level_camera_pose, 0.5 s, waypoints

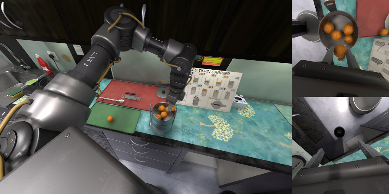R 605 331 -108, 0 100 0, -84 0 54, 110. L 144 446 386, 0 100 0, 54 0 84, 39. Base. Head 33 44. Camera 657, 0 69 72, 100 0 0
R651583223500600500416500554110 L536611347500600500554500584039 B500500500 E500500

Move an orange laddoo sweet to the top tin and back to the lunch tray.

L525608343501600499554500584033
